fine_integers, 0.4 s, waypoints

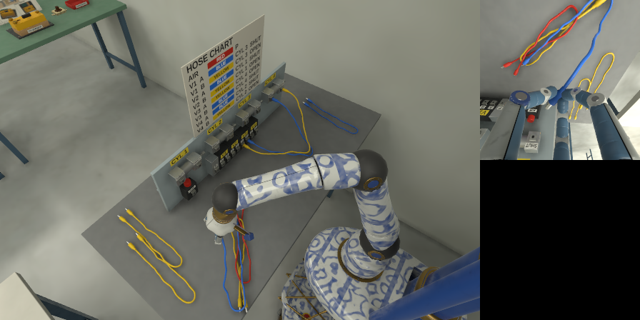R 467 279 216, 18 0 -98, 41 91 7, 7, tips 0 -14 146, 7 8 144, -5 8 142. Base. Camera 191 523 1042, 38 -48 -79, -79 -62 0
46715,27907,21601,6253,29003,584,655,0,-1400,14554,685,759,14394,-479,832,14202,0,0,0

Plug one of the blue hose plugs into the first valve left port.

41587,30974,29101,4106,28248,631,1018,0,933,13181,-1385,-856,12606,1187,-702,12718,-4,54,1
